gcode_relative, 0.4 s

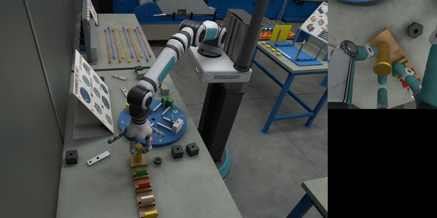R 520 567 103, 0 0 -100, -9 100 0, 40, tips 0 -28 146, 113 -37 129, 16 22 147, -17 23 146, -113 -37 129. Base. Camera 578 1226 835, -17 -76 -62, -98 16 8

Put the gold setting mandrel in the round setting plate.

G91 G1 X-1.0 Y-1.6 Z1.5 A0.0 B0.0 C0.0 S40.3
